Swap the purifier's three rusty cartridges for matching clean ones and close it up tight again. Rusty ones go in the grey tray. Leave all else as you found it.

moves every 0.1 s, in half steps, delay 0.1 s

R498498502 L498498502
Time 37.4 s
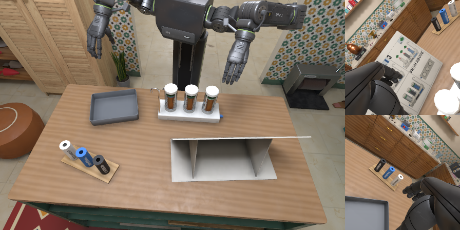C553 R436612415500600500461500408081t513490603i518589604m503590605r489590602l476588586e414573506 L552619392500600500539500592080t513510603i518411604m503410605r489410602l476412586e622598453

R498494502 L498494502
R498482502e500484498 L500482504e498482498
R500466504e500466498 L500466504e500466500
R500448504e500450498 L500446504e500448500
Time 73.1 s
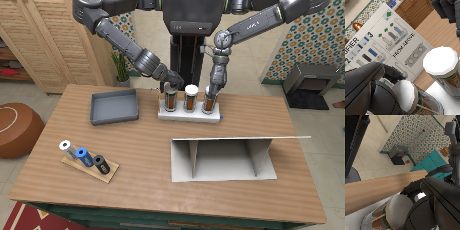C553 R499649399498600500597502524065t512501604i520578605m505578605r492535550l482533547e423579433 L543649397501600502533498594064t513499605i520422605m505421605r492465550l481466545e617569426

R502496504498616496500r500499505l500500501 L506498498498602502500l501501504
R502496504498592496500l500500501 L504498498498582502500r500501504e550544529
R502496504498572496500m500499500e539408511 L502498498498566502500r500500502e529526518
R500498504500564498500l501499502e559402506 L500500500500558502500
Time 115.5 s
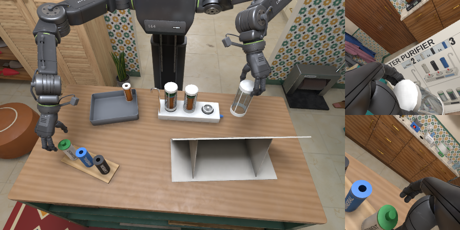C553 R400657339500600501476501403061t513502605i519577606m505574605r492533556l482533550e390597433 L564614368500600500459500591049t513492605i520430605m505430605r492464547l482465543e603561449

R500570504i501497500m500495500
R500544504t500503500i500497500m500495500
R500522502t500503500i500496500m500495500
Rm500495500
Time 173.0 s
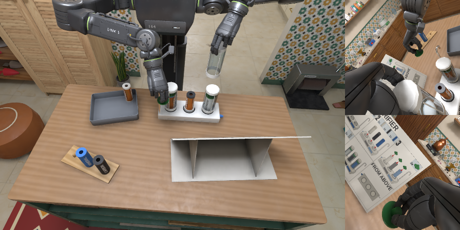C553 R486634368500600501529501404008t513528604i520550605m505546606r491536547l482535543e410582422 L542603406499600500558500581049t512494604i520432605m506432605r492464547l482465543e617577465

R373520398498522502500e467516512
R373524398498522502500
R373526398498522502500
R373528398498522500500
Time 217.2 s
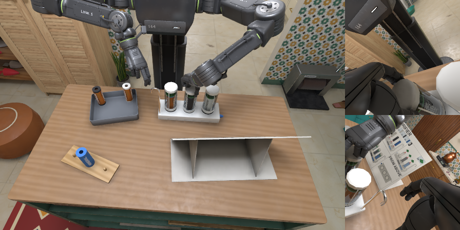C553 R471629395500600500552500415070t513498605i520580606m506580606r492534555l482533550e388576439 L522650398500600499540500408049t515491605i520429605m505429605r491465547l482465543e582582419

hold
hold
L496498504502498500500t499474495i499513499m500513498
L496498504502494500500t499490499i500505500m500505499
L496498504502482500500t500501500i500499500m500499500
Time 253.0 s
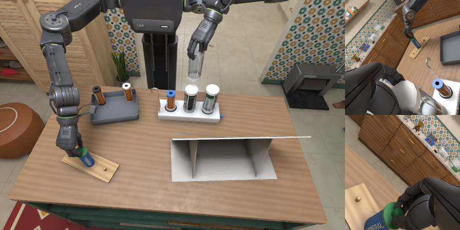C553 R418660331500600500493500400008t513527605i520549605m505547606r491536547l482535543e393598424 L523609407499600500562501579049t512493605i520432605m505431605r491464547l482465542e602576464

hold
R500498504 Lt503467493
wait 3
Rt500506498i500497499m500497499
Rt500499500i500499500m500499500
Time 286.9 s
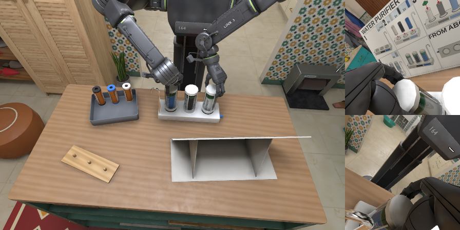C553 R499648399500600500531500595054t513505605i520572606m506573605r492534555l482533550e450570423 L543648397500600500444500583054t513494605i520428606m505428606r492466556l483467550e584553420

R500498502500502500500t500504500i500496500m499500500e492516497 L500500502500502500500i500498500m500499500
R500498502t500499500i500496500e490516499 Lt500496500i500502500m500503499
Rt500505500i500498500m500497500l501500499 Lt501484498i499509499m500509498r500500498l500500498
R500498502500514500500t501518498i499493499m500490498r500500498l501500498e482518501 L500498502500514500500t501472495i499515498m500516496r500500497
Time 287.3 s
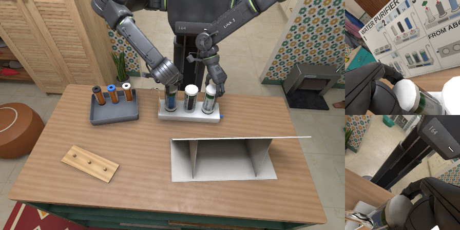C553 R499648399500600500532500595054t512506605i520571606m505573605r492534555l482533550e449571423 L543648397500600500445500583053t513493605i520427606m505428605r492466555l483467550e584553420

R500500502500540500500t502530494i499487498m500485497e457526511 L500498502500538500500t502470494i499516498m500517496l500500498
R500500502500572500500t503532493i499485498m499484496r500500497l501500498e427540523 L500498502500570500500t502469493i499518498m500519496r500500498l500500498
R500498504498600500500t503533492i499483498m499482496l500500498e403550541 L500498504500600500500t502468493r500500498e604522503
R500498504500620500500i498482498r500500498e392552556 L498498504500620502500r500500498l501500498e656562499
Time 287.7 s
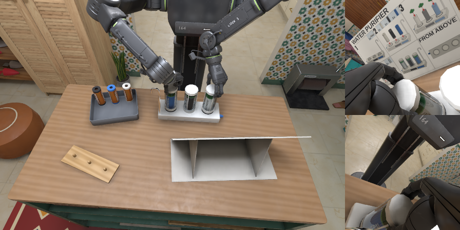C553 R499649399500600500560501580049t513509604i520570605m505571605r492534553l483533548e438576426 L543649396500600500474500597049t512492605i520430605m505430605r492467552l482467547e592552421

R500498502500630498500r500500498l500500498 L500498504500630502500r500500498e687598507
R500498502500634498500r500500498e414514568 L500498504498632502500e684618521
R500498502498634498500 L500500504498632502500t505468493r500500498l500500498e659616535
R498498502500626498500t501532492r500500498l500501498e456472555 L502500502498626502500e619596538
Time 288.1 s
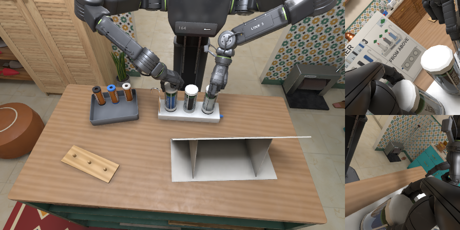C553 R499649399498600500598502517049t514509605i520570605m505571605r492534551l482533546e423579437 L543649397500600501546499589049t511492605i520430605m505429605r492467550l483467546e621569423

R498498502498612498500e477462540 L502500502500612502500e574558533
R498498502498600498500 L500500502500600502500
R498500502498592498500m500482496r500501498l500501498e513444513 L498500502500592502500r500499499l500499499e513512507
R498500504500588498500 L498498502500588502500e512540497
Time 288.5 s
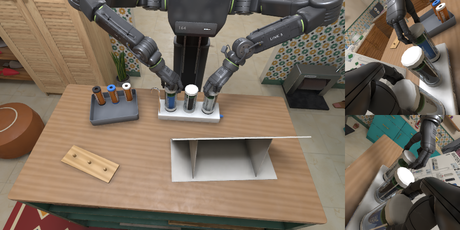C553 R499649399499600500590501457049t514509605i520571605m505571605r492534549l482534544e421571442 L544649397501600500589499546049t512491605i520430605m505429605r492467549l482467544e630575427

R500500504500586500500 L498498502502588502500
R500500502500596500500 L498498502502596502500
R498500500498612500500t501531492r499501499e514532469 L498500504502610502500r499499499l500499499
R498498500498626500500 L498498504502624502500
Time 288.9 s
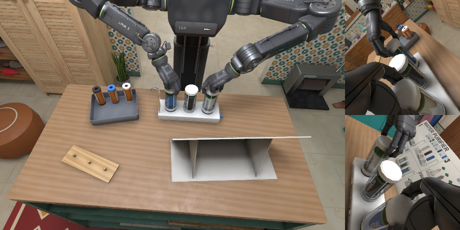C553 R500649400500600501556501417049t512510604i520571605m505572605r492535547l482535543e421573441 L544649396501600500600499494049t514492605i521430605m505430605r492466548l482466543e630585425

R498498500498632502500e569504431 L498498504502632502500e430544447
R498500500498634502500e607468424 L498498504504634502500e414526442
R498500502498634502500e646426430 L498498504502634500500r500499499e396490441
R498500502498628504500e663406449 L498498504502628500500e388460446
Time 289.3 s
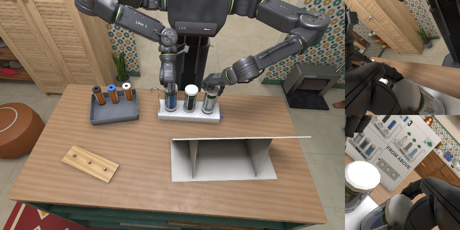C553 R500649399501600501485501401049t513509604i520570605m505571605r491536547l482535543e436570430 L543649396500600500569500428049t514492605i520430605m505430605r491465547l482465543e619590416

R498498502498616504500e658410469 L496498506502618500500e373414461
R496498502498590504500e623434485 L498498504500590500500e384404478
R496498504498554502500 L498498504500554498500
R496498504500524500500
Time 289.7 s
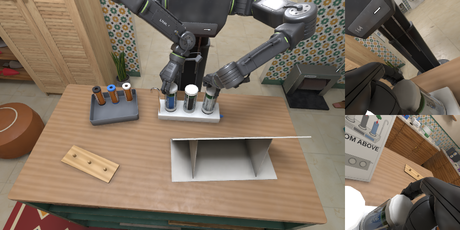C553 R500649399500600500435500424049t513508604i520570605m505570605r491536547l482535543e457557426 L543649396500600501520501402049t514492605i520430605m505431605r491464547l482465543e601577411

R498498504500508500500
hold
R498498504
Lt501467492m500516496
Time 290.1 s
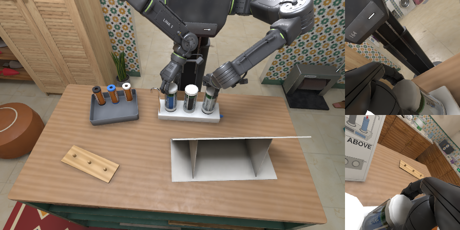C553 R500649399500600500432500427049t513508604i520570605m505570605r491536547l482535543e459557426 L543649397501600501517500402049t514492605i520430605m505431605r491464547l482465543e600576411

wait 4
R498498504500496500500t500517498i499491499m500491499e502496502 L500498504500498500500t500483498i499508499m500508498
R498498504500492500500t499500500i500499500m500499500e507486508 L500498504500494500500t500500501i500501500m500501500
R498498504500478500500t500499500i500501500m500501500e507476514 L500498504500480500500t500501500i500499500m500499500
R498498502500462500500t499499500i500502500m500502500 L498498504500462500500t500501500i500498500m500498500
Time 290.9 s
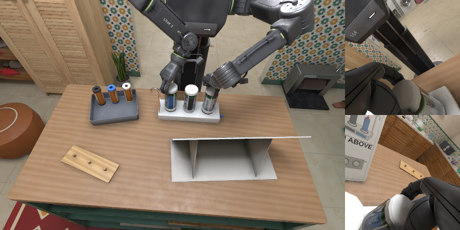C553 R499649399499600500435500424052t514506604i521571605m505571605r491536547l482535543e460555427 L543649397501600501521501402053t513495605i521430605m505430605r491464547l482465543e600576411

R498498502502434500500t499499500i500502500m500502500 L498498504500436500500t501501500i500497500m500498500e553510514
R500500502502410498500t499498500i500502500m500503500e411516520 L500500504500412500500t501501500i500497500m500497500e582526522
R500500504502386498500t499493500i500506500m500506500r500500502l500500502e358556528 L500500504500388500500t501504500i500495500m500495500r500500502l500501503e609544535
R500498504500372498500t499495500i500504500m500503500r500499503l500499503e324594538 L500498502498372502500i500497500r500501503
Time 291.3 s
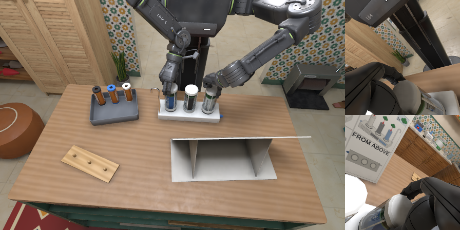C553 R500649399499600502473501404059t513503605i520574606m505575605r491535547l482535543e449556430 L543649397501600501560500420058t513497605i521426606m505426605r491464547l482465543e612578414

R498498504498364498500t499498500i499502500r500498506l500498505e319616557 L498498502498364502500t500501500r500502506l500502505e600510553
R496498502496362498500r500499505e342614567 L498496502498362502500t499499500r500501505l500501503e582486554
R494498502496368498500t500502500r500500503l500500503e384590564 L498496504500370502500i499500500r500500503l500500503e557470548
R496498500498376496500r500500502l501500501 L498496502498378504500r500500502l501500501
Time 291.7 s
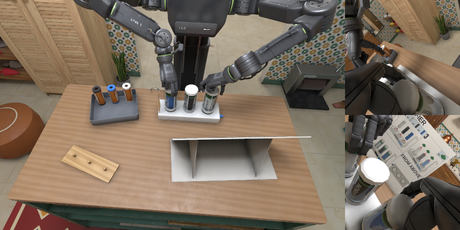C553 R499649400498600502547503412063t513501605i520577606m505577605r491534553l481533548e423572439 L544649397502600500599498485062t513499605i520424605m505424605r491466553l481467548e626577423

R498496498498392496500r500500502l501500501 L498496502498394504500t500499500r500500502l501500501
R500496496496412494500l501500501e491498513 L498496504498412504500l501500501e441380520
R500494496496428494500r500500502l500500501e486526505 L501496508500430504500r500500502l500500501
R500496498498436496500l500500501e482554499 L499496508502438502500l500500501e508504503
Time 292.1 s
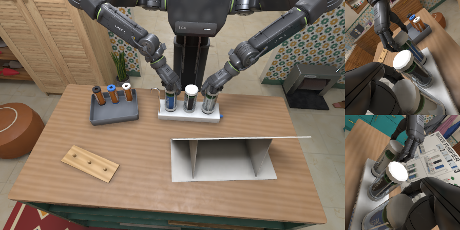C553 R499649400498600501584502446062t513502605i519577606m505577605r491534555l482533549e420572442 L543649396501600500594499534061t513498605i520424605m505424605r492466555l482467549e622564426

R500498500500438498500 L498496504500438502500e536554496
R502500502500420500500 L500498500498420500500
R502498502500394500500 L502498498496394500500
R500498502500374498500 L500496498496374502500e463540456
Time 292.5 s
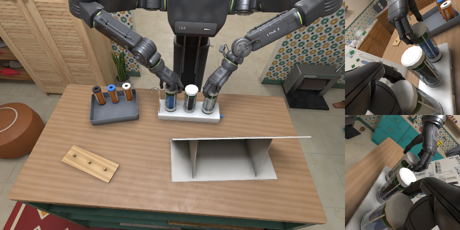C553 R499649399498600500600502491062t513502605i519577606m505577605r491534556l482533550e419584440 L543649398501600501568498573061t513498605i520424605m505424605r492466556l482467550e625570425

R500498504502362496500e554546436 L498496498496362502500
R500498504502360496500e575526427 L496496500496360502500e378472444
R502498504502360498500e591498426 L498498502498360500500e341432459
R504498504500368498500e603462431 L500498504498370498500e326406482
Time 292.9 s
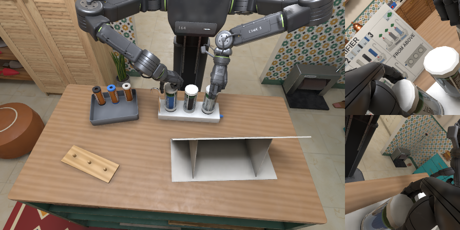C553 R499649399500600500577500563062t513502605i519577606m505577605r491534556l482533550e429589430 L543649397498600501497499600061t513498605i520424605m505423605r492466556l482467550e609568417

R502498504500382500500e618414442 L502496504498384496500e338412501
R500498502500416502500e602412461 L502496504498416496500
R498496500
L502498502500480498500
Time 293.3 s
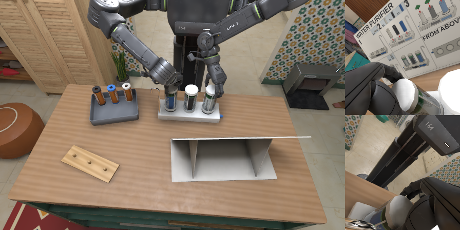C553 R499649400501600500534499594062t513502605i519577606m505577605r491534556l482533550e444577423 L543649397499600499446500584061t513498605i520424605m505423605r492466556l482467550e589558417

hold
hold
hold
hold
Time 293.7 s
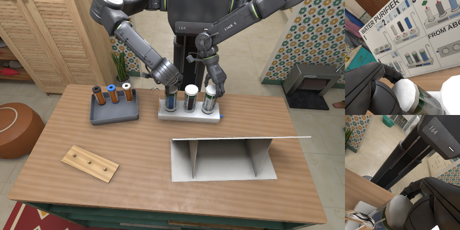C553 R499649399500600500532500595062t513502605i519577606m505577605r491534556l482533550e445576422 L543649397500600499444500583061t513498605i520424605m505423605r492466556l482467550e588557417

hold
L504500502
hold
hold
hold
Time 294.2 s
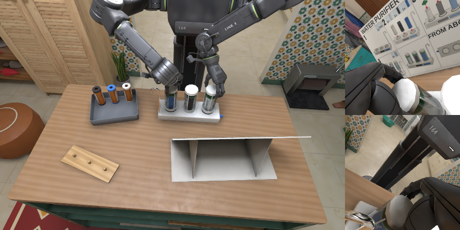C553 R499649399500600500532500595062t513502605i519577606m505576605r491534556l482533550e445576422 L543649397500600500444500583061t513498605i520424605m505423605r492466556l482467550e588557417

Rt500502500m500498500 Li500501500m500502500
Rt500505500i500496500m500495500 Lt500496500i500504500m500505500
L500498502500502500500
Rt500505500i500496500m500495500 Lt500496500i500504500m500505500
R500498502500502500500t500504500i500496500m500495500 Lt500496500i500499500m500500499
R500498502500506500500t500499500i500496500m501500500 L500500502500506500500t500496500m500499500e496492504
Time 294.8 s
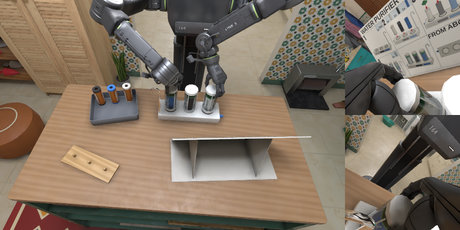C553 R499649399500600500532500595054t513506605i519573606m505573605r491534556l482533550e445576422 L543649397500600500445500583055t513494605i520427605m505427605r492466556l482467550e588557417

R500498502500528500500t500499500i500496500 L500500502500526500500e503482512
R500500502498554500500t500507500i500498500m500496499r500500499 L500500502500554500500t500496500i500503500m500504500
R500500502498586500500t501520498i500492499m499490498r500500498l500500498e432518533 L500498502500586500500t500484498i500509500m500510499r500500498l500500499
R502500502500610500500t502531494i499486499m499484497l501500498e403542549 L502500504500610500500t501472494i499515499m500516497l501500498e617528510
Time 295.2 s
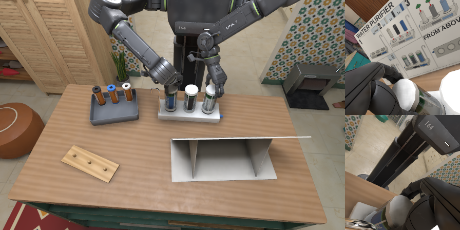C553 R499649399500600500549500587052t512507605i520571606m506572605r491534555l482533550e440576425 L543649397500600500461500592053t514492605i520426605m505426605r492466556l482467550e592555419

R502500502500626498500t502532493i499484498m499483496r500500497e394548561 L500498504500626502500t501469493i499515499m500516497r500500497e663572511
R500498502500632498500t502532492i498483498m499481496l501501498 L502498504500632502500t501468492i499517498m500519496l501500498e688606521
R500498500498634498500r500500498 L502498502498632502500r500500498l500500498e673616534
R500498500498632498500i498482497r500500498l500500498e444480562 L504500502498630502500t503469492r500500498e637602543
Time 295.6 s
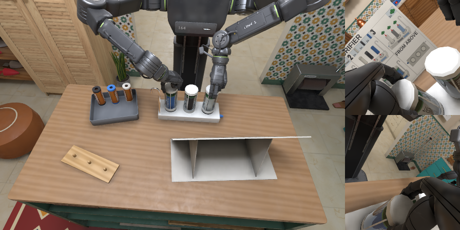C553 R499649400499600500593501536049t513510605i521570605m505572605r492534552l482534547e424580435 L543649397500600501529499596049t512490605i520428605m505427605r492466553l483467547e618568422

R500498500498620498500m500481496r500500498l500500498e463470549 L502500500498618502500r500500498l500500498e593570538
R500498500498606496500 L502500500500606502500e552534526
R498498500500594498500t500531492r500500498l500500498e513430517 L500500500500594502500r500500498l500499498
R498500502500588498500e511454509 L500500500500590502500e512524503
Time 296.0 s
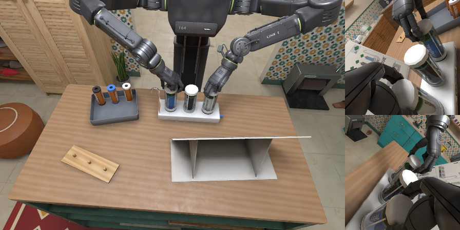C553 R499649399499600500595501469049t515510605i521570605m506572605r492534550l482534545e421572442 L544649397501600501582499557049t513489605i520428605m505427605r492466551l482467545e630576427

R498500502500586500500 L498498498500588502500e512558493
R498500502500590500500t499531492r500501498l500501499 L498498500500590502500r500499498l500499499
R496500500498604500500 L498498502502602502500
R496500498498618500500 L496500502502618502500
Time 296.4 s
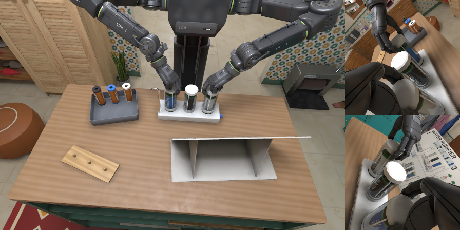C553 R500649400499600501569502428049t513510604i521570605m506572605r492534548l482534544e421573442 L544649397501600500599500510049t515490605i520428605m505428605r492466549l482465544e631585425

R496498498496630500500e550522440 L496498504502628502500e442550450
R496498500498634500500e583492428 L496498504502634502500e422528443
R496500500498634502500e623446425 L494498504502634500500t500469492r500499499l500500499e404502440
R496500502498632502500e652412435 L494498504502634500500e390472443
